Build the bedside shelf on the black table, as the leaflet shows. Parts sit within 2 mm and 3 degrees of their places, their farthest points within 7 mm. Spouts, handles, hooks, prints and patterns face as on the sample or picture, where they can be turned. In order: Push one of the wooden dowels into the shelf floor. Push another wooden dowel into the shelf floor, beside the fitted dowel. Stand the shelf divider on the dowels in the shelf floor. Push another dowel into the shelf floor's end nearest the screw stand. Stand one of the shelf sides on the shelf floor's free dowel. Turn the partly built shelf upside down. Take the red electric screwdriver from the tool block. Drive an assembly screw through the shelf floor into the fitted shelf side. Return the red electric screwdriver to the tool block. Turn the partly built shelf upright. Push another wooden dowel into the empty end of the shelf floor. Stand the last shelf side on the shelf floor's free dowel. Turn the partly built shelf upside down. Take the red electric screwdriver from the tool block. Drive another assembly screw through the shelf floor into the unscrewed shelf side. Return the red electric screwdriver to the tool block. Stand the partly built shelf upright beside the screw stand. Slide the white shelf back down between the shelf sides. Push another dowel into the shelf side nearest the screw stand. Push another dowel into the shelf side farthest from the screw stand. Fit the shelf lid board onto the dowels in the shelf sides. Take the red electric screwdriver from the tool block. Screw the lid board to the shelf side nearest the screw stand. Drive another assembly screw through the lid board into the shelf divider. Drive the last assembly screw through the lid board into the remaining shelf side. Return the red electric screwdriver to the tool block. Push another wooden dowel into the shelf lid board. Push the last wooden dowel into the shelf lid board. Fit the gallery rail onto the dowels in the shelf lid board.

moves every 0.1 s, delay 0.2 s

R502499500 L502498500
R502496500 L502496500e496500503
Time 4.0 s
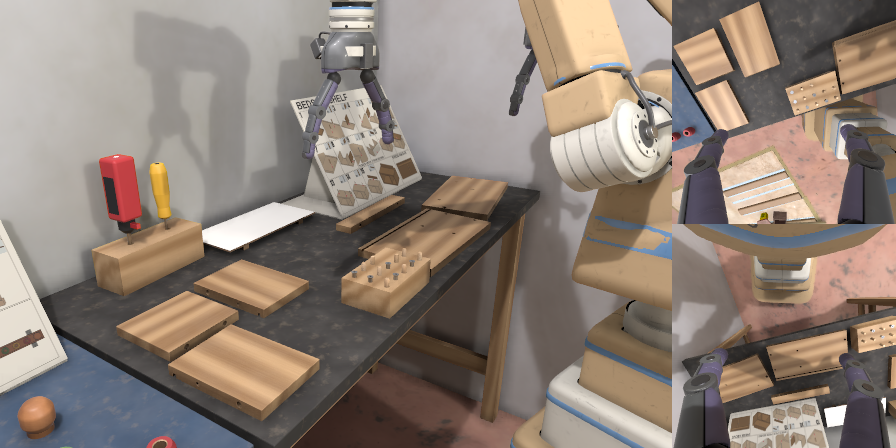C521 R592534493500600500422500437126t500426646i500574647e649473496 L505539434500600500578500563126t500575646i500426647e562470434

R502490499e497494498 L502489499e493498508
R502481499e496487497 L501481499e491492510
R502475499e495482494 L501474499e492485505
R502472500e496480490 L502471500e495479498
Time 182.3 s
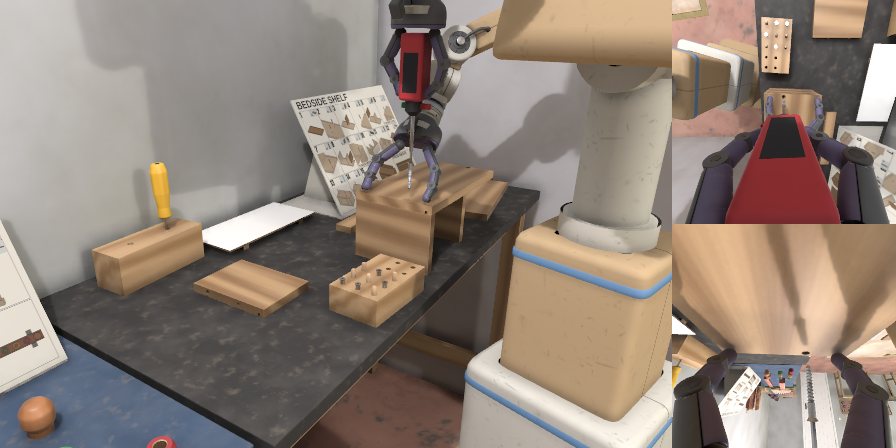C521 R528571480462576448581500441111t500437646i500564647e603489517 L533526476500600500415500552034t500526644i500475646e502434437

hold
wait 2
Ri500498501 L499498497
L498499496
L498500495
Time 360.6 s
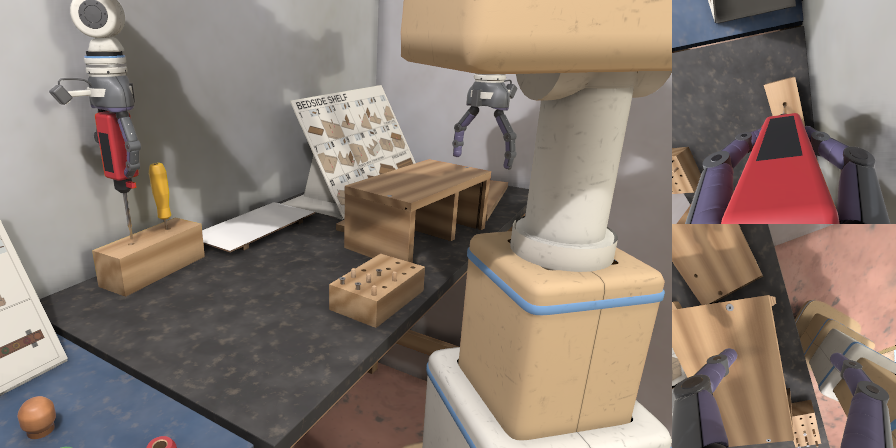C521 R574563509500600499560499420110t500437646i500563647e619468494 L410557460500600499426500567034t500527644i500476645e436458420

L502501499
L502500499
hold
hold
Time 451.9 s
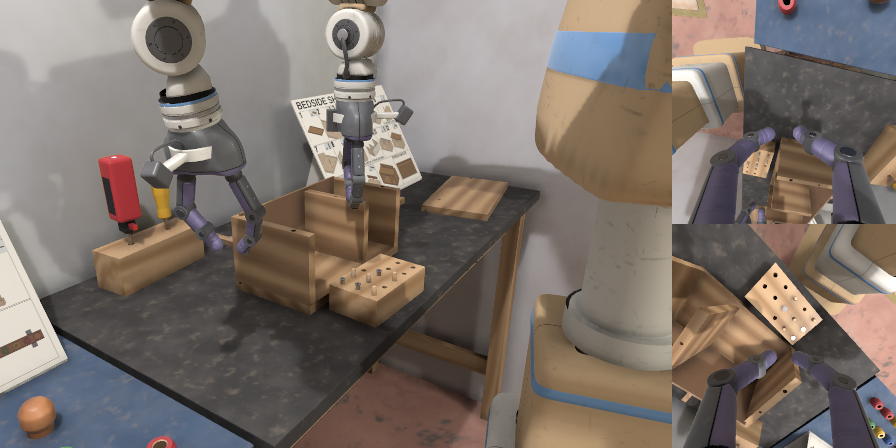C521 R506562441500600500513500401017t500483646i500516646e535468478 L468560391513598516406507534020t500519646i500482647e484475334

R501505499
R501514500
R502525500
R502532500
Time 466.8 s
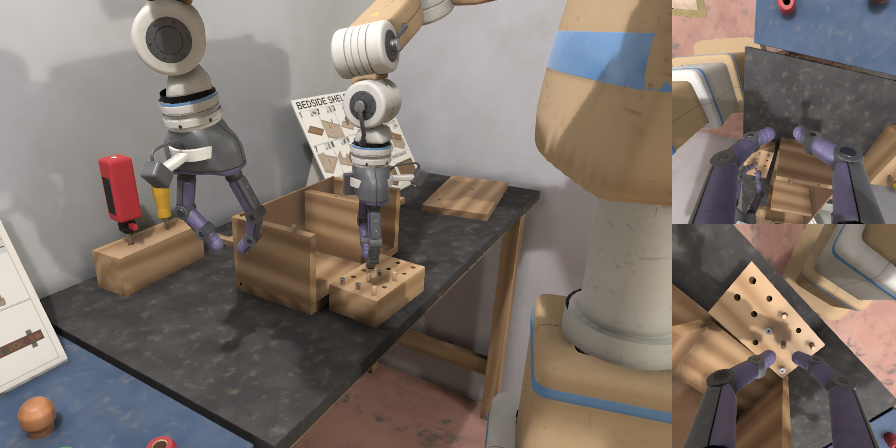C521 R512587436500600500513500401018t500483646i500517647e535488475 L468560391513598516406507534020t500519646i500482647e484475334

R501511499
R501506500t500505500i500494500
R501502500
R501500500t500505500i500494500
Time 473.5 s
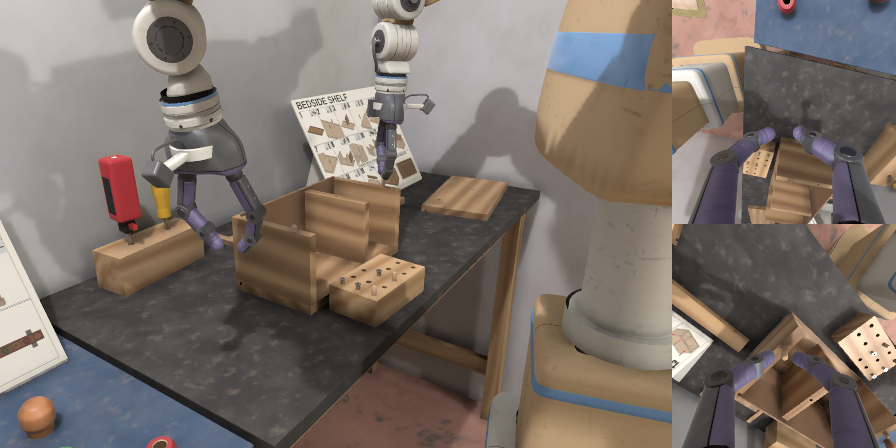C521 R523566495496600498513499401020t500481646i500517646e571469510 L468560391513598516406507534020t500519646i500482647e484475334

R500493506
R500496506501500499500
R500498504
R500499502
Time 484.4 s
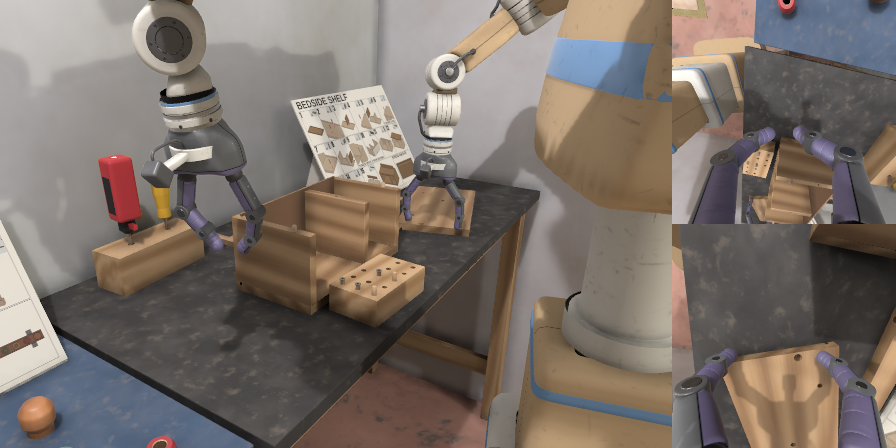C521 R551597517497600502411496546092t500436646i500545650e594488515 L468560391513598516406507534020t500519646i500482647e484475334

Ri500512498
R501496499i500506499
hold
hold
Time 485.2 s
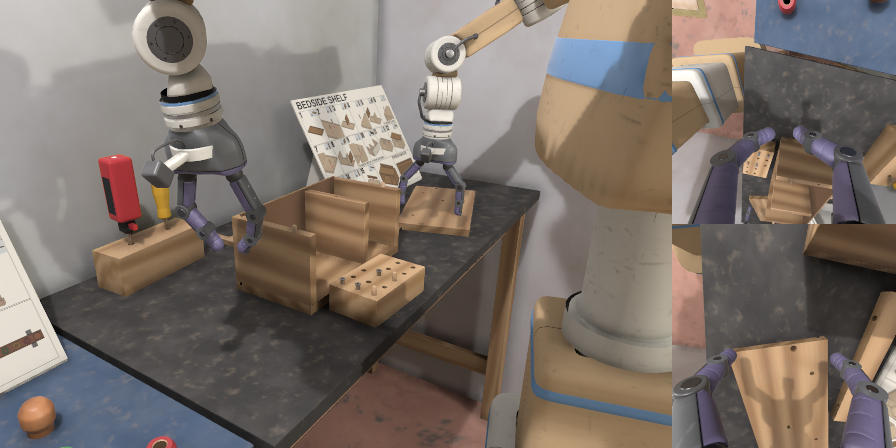C521 R549589516496600502409496541110t500436646i500563647e595486515 L468560391513598516406507534020t500519646i500482647e484475334

R478458481500477499500
R474453477501473499500
R471457475501470498500
R469464473500467498500e465483494
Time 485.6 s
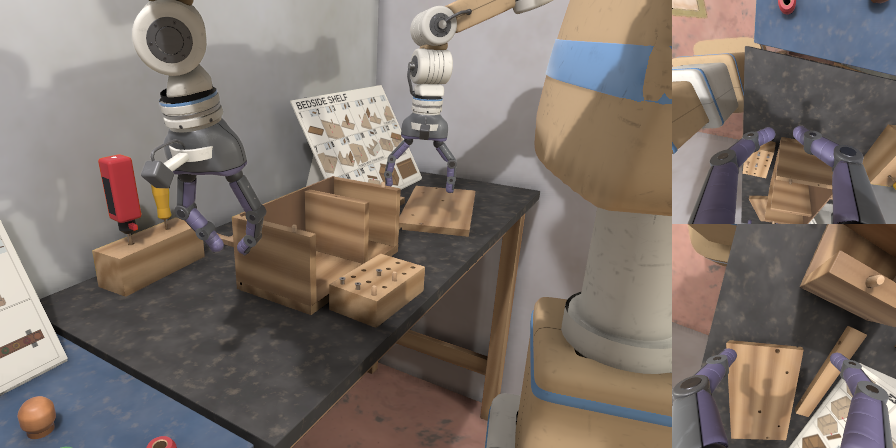C521 R540573509497600502401496511110t500436646i500563647e590480515 L468560391513598516406507534020t500519646i500482647e484475334

R467474472500465498500e459479491
R466482471500464499500e456477486
R464487470500463499500e453479481
R464491469500462499500e453484477
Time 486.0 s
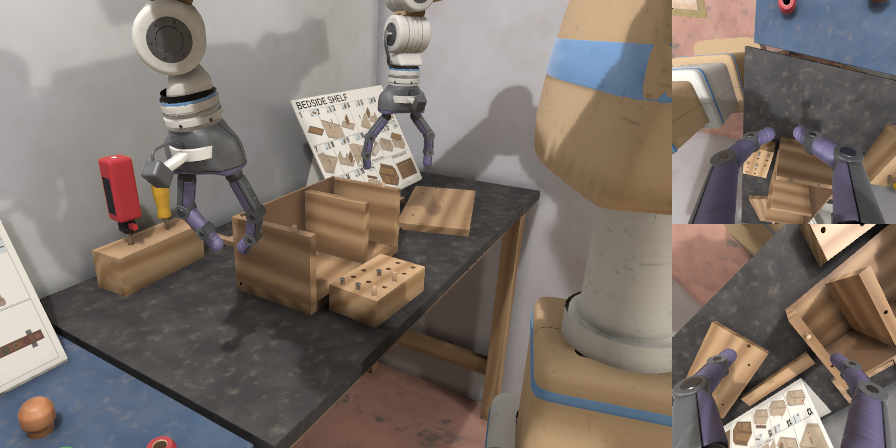C521 R526562498498600501408499461110t500436646i500563647e574471512 L468560391513598516406507534020t500519646i500482647e484475334

R465493470500462499500
R464492470500462499500
R465492470500463500500
R465492470500463500500
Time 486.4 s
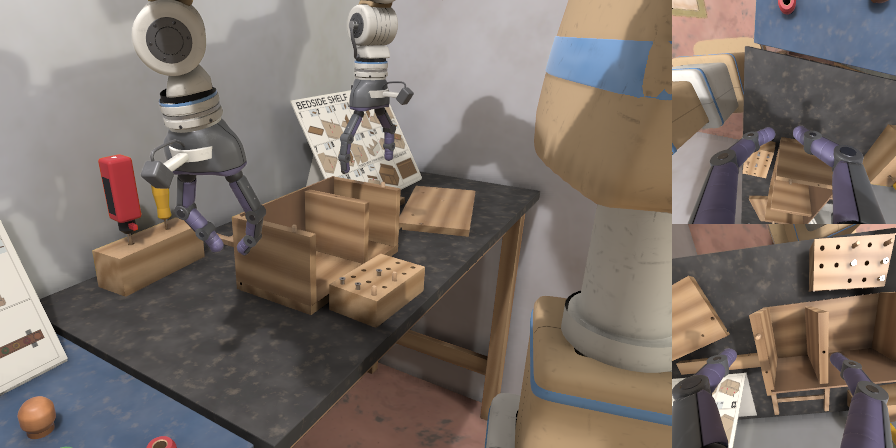C521 R511559486500600501442500418110t500436646i500563647e557466502 L468560391513598516406507534020t500519646i500482647e484475334

R470493474500468500500
R475494477500473500500
R483496484500481500500
R491497491500489500500
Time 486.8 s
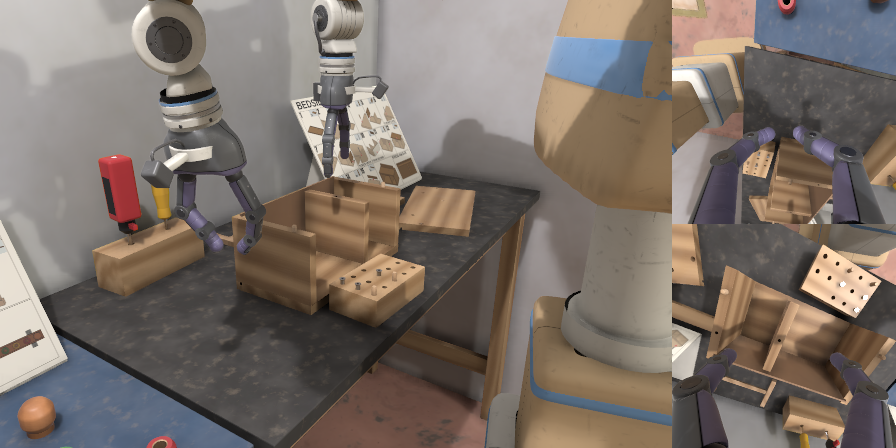C521 R496556474500600500490500401110t500436646i500563647e544464490 L468560391513598516406507534020t500519646i500482647e484475334

R497498495500495501500
R500498498500498501500
hold
hold
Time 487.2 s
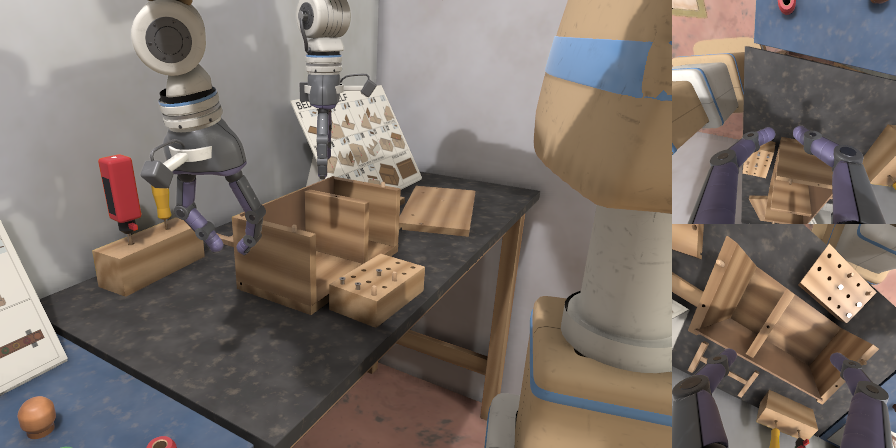C521 R495556473500600500497500400110t500436646i500563647e542463487 L468560391513598516406507534020t500519646i500482647e484475334

hold
hold
hold
R502499500
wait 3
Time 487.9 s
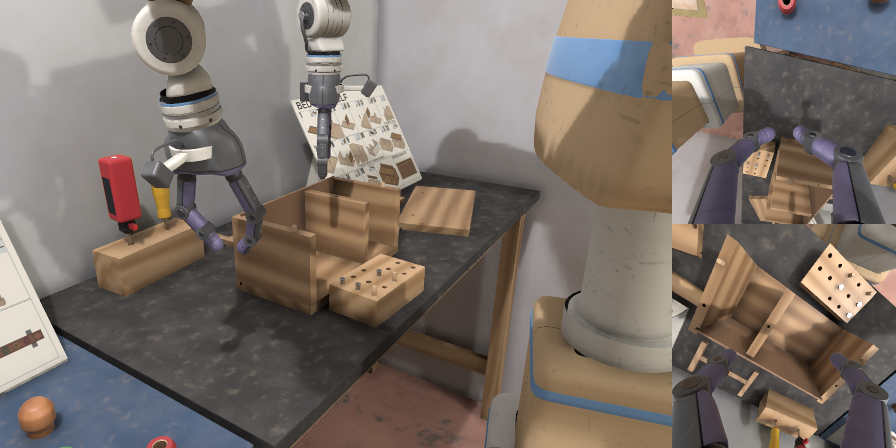C521 R495556473500600500497500400110t500436646i500563647e542464488 L468560391513598516406507534020t500519646i500482647e484475334

B501497499
B502489494
B504478488
B506465482
B508455476
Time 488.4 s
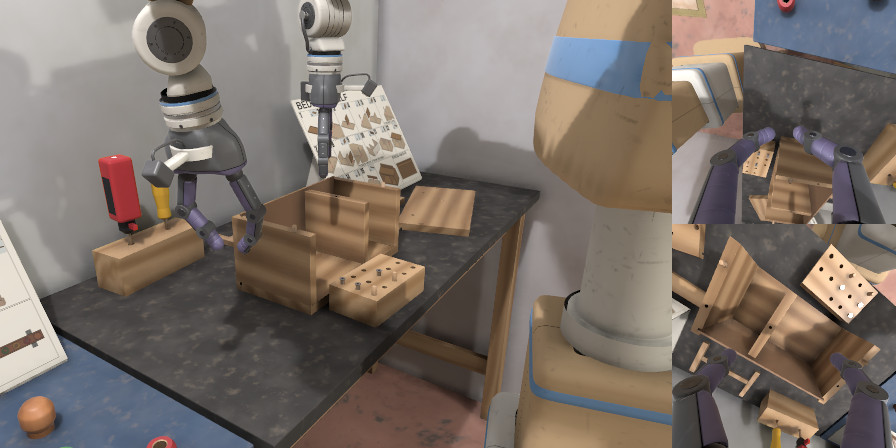C521 R496556476500600501496501400110t500436646i500563647e545464493 L468560394514598517407507535020t500519646i500482647e484475340

B510446471
B511440468
B511435466
B511433465
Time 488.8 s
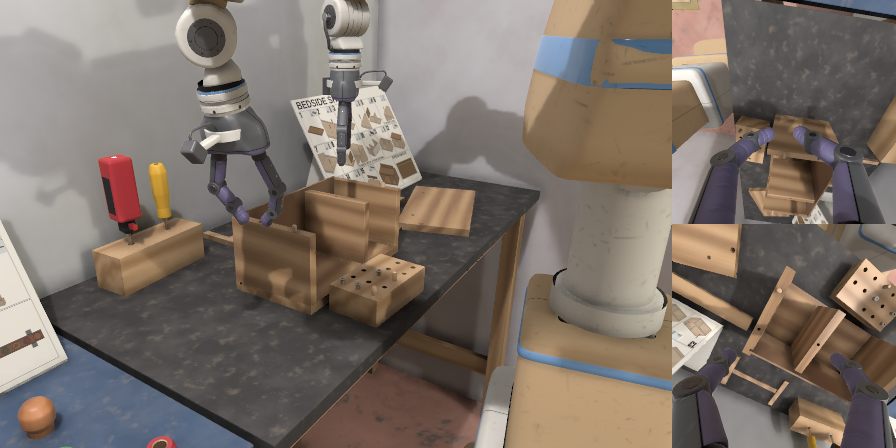C521 R507556503500600500489500401110t500436646i500563647e558464517 L474560423515598515410507542020t500519646i500482647e486475370

B510436466
B510438467
B509445471
B509451474
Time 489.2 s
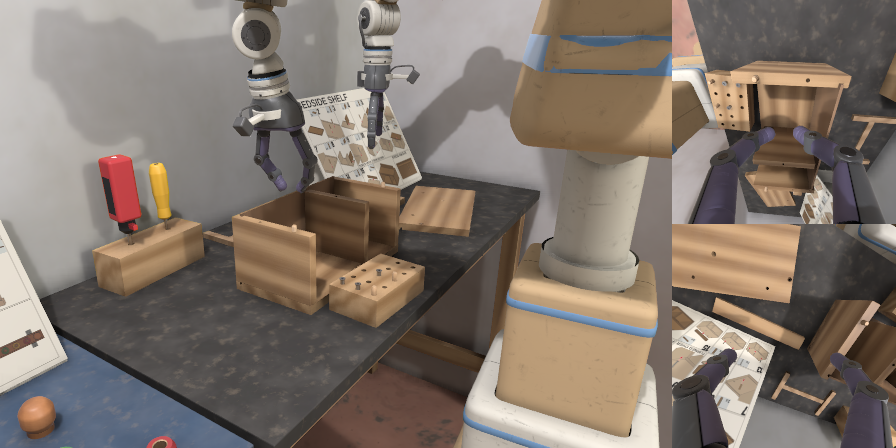C521 R525556537500600500479500402110t500436646i500563647e577463545 L484560461516598513414507551020t500519646i500482647e491475406

B507461479
B505472485
B503486493
hold
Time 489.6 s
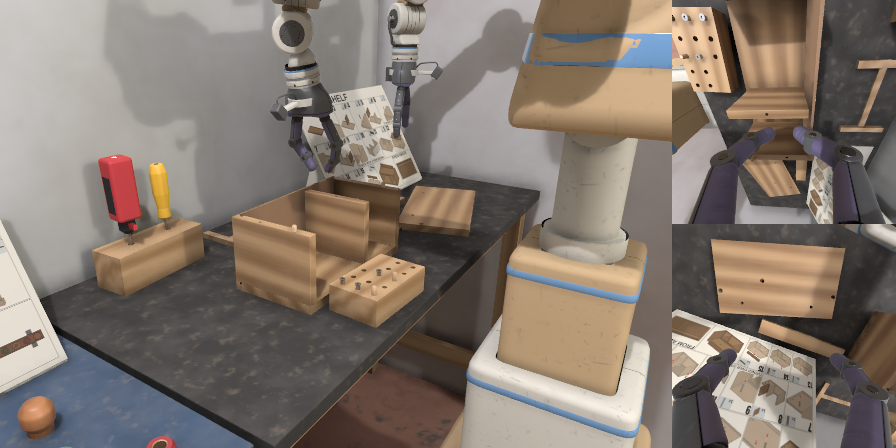C521 R540556560500600500472500404110t500436646i500563647e591463562 L494560487517598512418507557020t500519646i500482647e495475428

hold
hold
hold
hold
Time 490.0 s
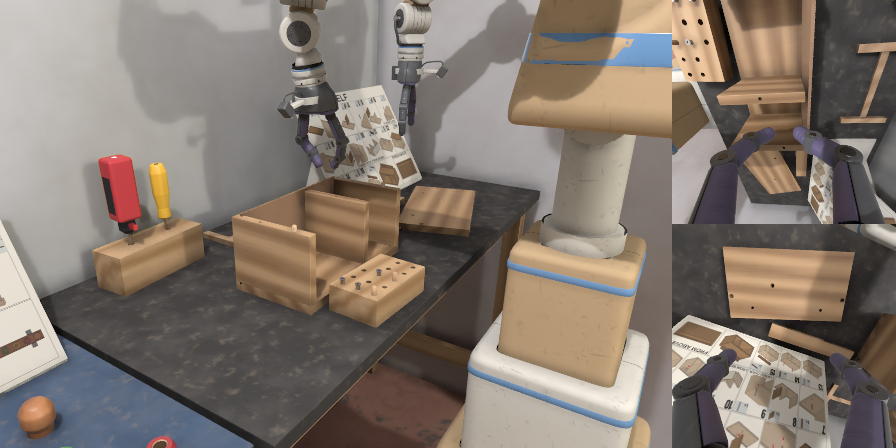C521 R541556561500600500471500404110t500436646i500563647e591463563 L494560489517598513418507557020t500519646i500482647e496475430

hold
hold
hold
R501505498
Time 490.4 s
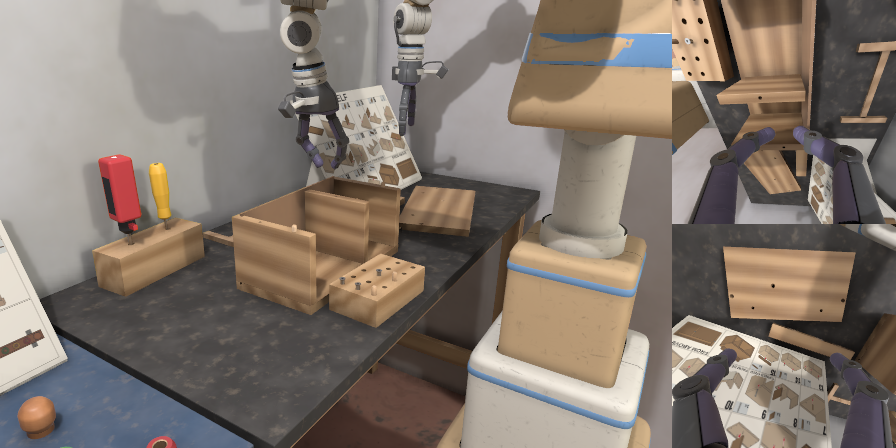C521 R542556562500600500471500404110t500436646i500563647e592464564 L495560490517598512418507557020t500519646i500482647e496475430

R501514498
R500527498
R500539498
R499550497
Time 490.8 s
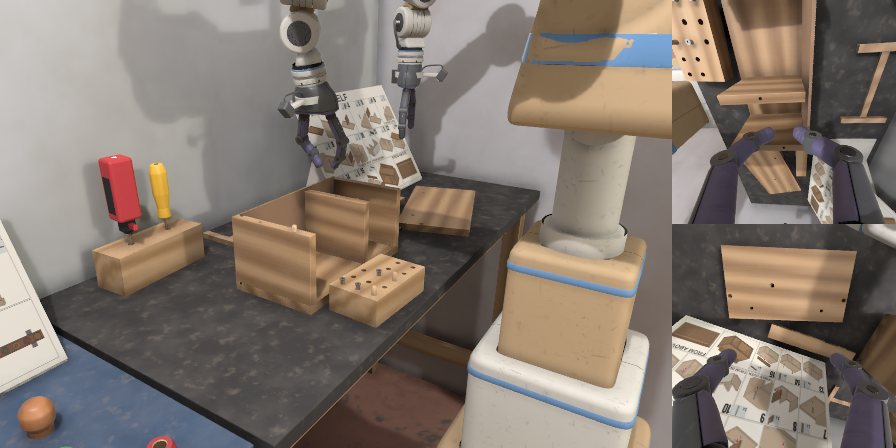C521 R542562561500600500471500404110t500436646i500563647e590468563 L495560489517598512418507557020t500519646i500482647e496475430

R499554497
R499550497
R500542497
R500528497
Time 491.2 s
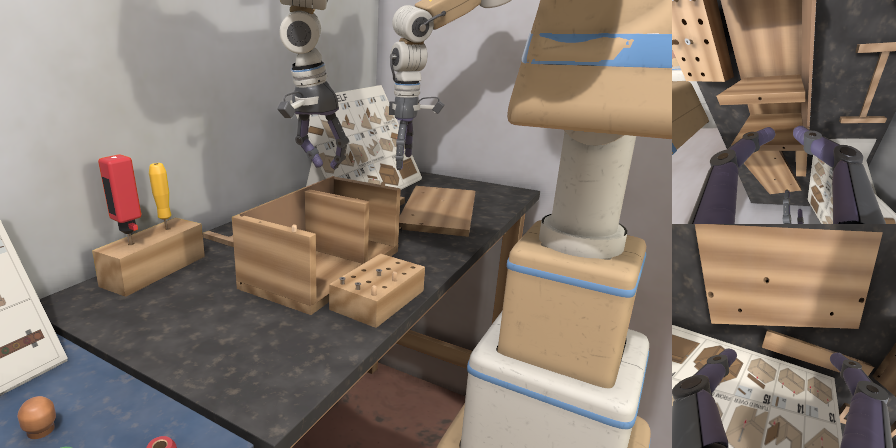C521 R541582561501600500471500404110t500436646i500563647e586483559 L495560489517598512418507557020t500519646i500482647e496475430

R500517498
R501507499
hold
hold
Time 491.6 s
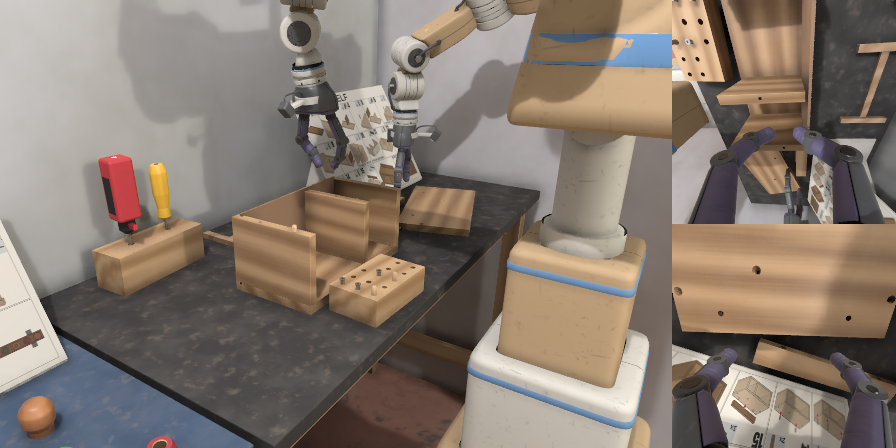C521 R540593560500600500471500404110t500436646i500563647e584489556 L495560489517598512418507557020t500519646i500482647e496475430

hold
hold
R501502499
R501506499
R501510498
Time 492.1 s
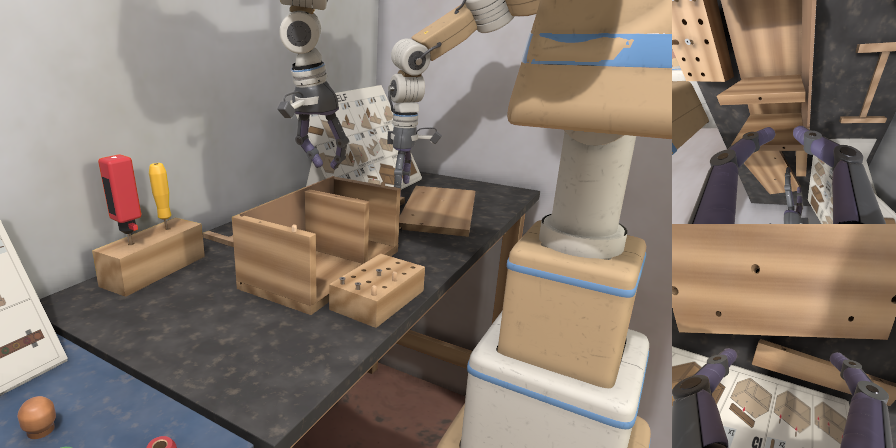C521 R540594561500600500471500404110t500436646i500563647e584490556 L495560489517598512418507557020t500519646i500482647e496475430

R501512498
R501515498
R501514498
R501510499
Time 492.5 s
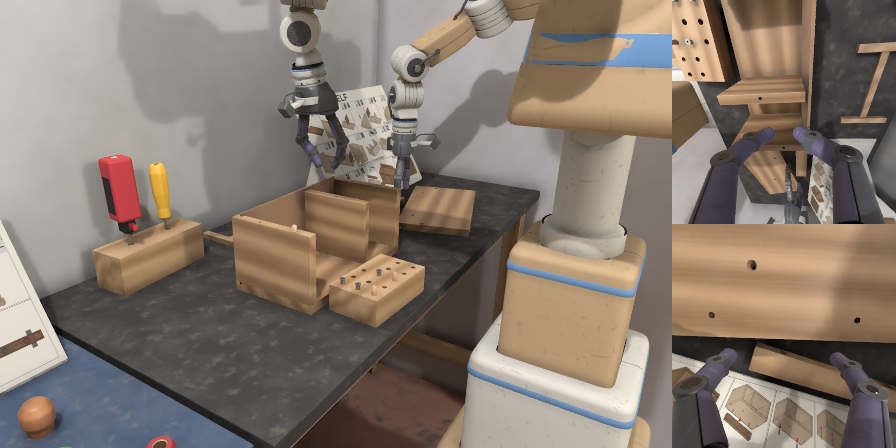C521 R540600560500600500471500404110t500436646i500563647e583494554 L495560489517598512418507557020t500519646i500482647e496475430

R502505499
R502502499
hold
hold
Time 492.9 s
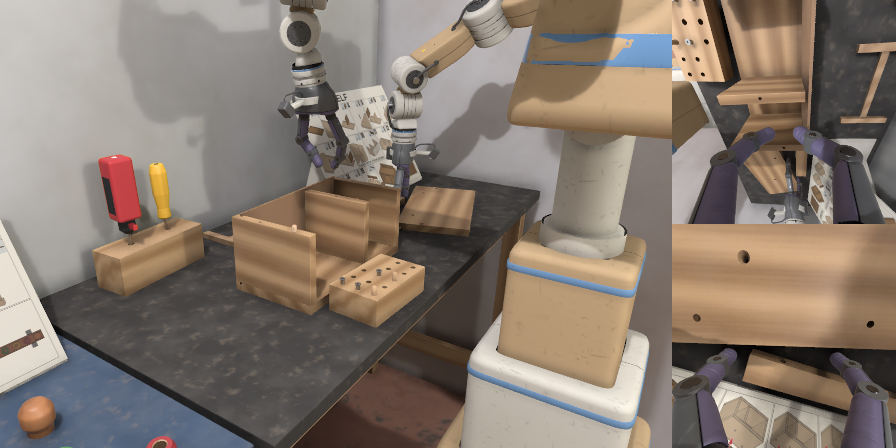C521 R540603560500600500471500404110t500436646i500563647e582497552 L495560489517598512418507557020t500519646i500482647e496475430

hold
hold
hold
R502497499
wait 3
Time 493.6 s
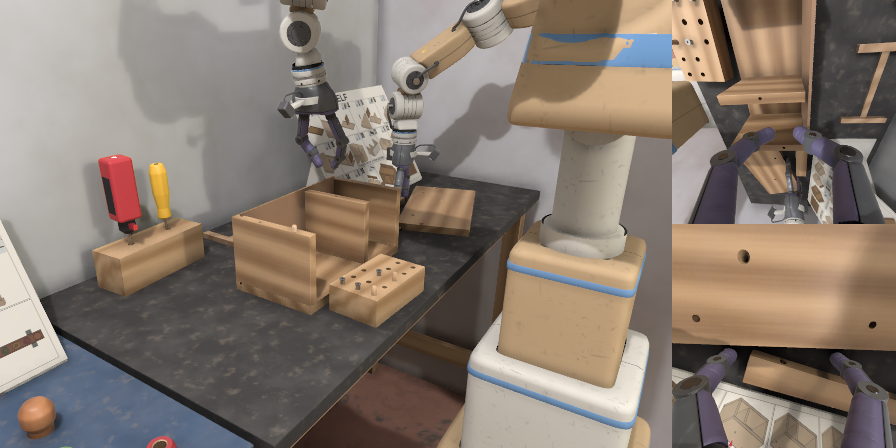C521 R540603560500600500471500404110t500436646i500563647e583497552 L495560489517598512418507557020t500519646i500482647e496475430

R504498497
R507498495
R511498491
R515498488
R519499485
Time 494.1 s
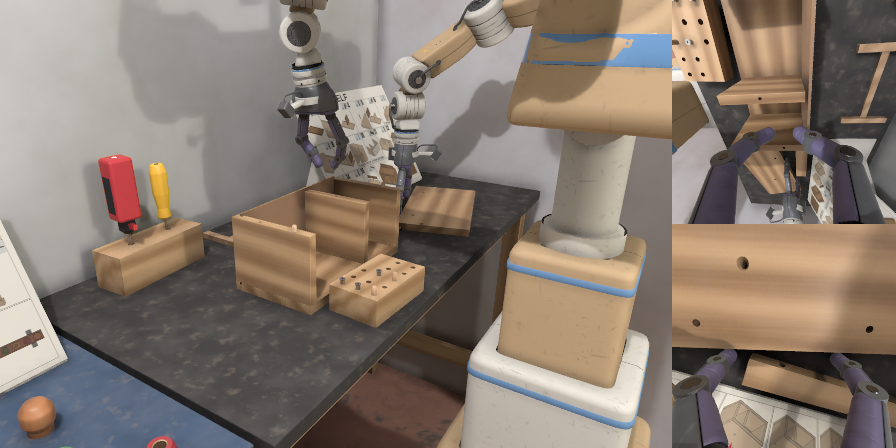C521 R542603559500600500471500404110t500436646i500563647e584496554 L495560489517598512418507557020t500519646i500482647e496475430

R521499483
R520498484
R516498486
R511498490
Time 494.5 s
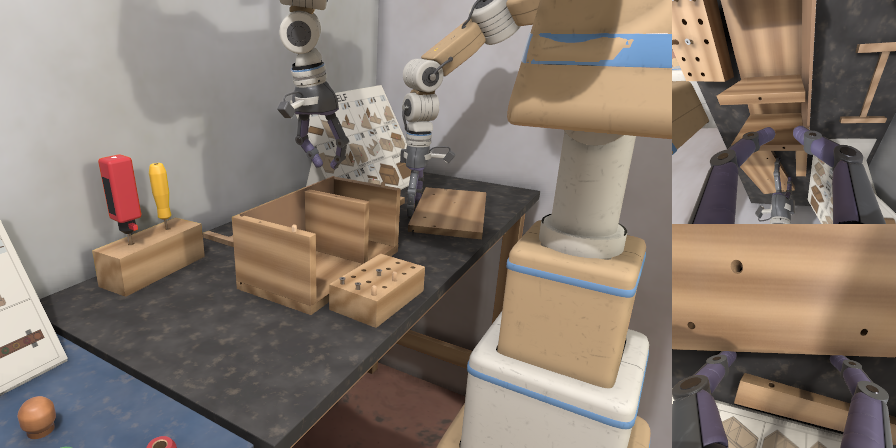C521 R550603553500600501472500404110t500436646i500563647e590495560 L495560489517598512418507557020t500519646i500482647e496475430

R508499493t500501501
hold
hold
R501498498
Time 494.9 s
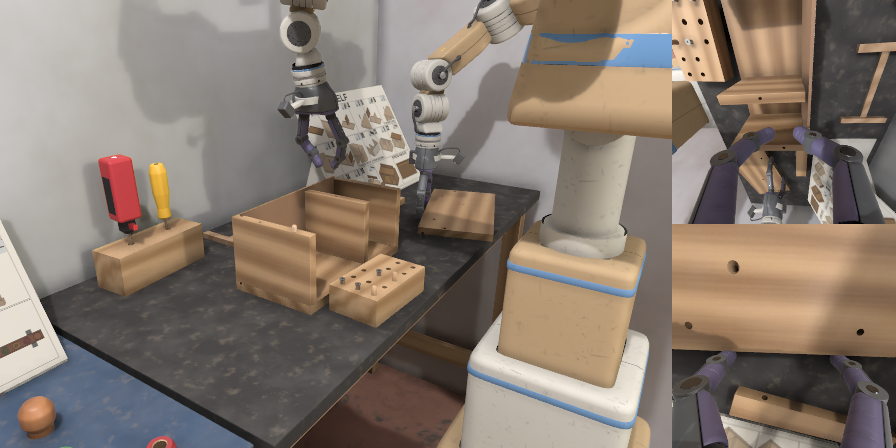C521 R553603550500600500472500404110t500436646i500563647e592495561 L495560489517598512418507557020t500519646i500482647e496475430

Rt500501500
hold
R500496500
R500493500t500500499
R500488500
